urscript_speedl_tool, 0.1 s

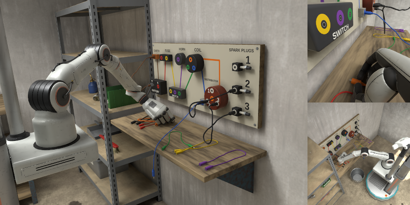R 60 555 1584, 45 84 29, 54 0 -84, 0, tips 25 50 153, 27 81 155, 9 62 95, -14 57 85, -30 57 77. Base. Camera 1315, -2 26 97, 100 7 0

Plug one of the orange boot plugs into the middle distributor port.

speedl(in_tool([0.000, 0.000, 0.005, 0.00, 0.00, 0.00]), a=5)
rq_move(255)
set_thumb([0.000, 0.000, 0.000])
set_index([0.000, 0.000, 0.000])
set_middle([0.000, 0.000, -0.013])
set_ring([0.002, 0.004, -0.011])
set_little([-0.003, 0.004, -0.009])
set_base([0.000, 0.000, 0.00])
